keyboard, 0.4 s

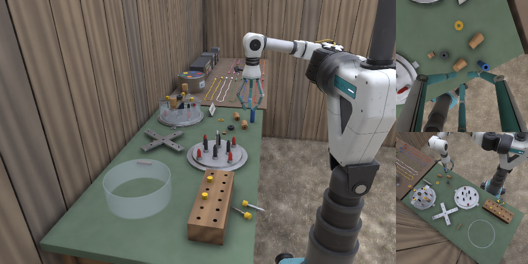R 228 519 1262, 0 100 -1, 95 0 31, 30, tips 0 -21 199, 19 11 199, -19 11 199. Base. Camera 625, -1 45 89, 100 2 0

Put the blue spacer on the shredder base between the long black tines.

> d22 f5 w48
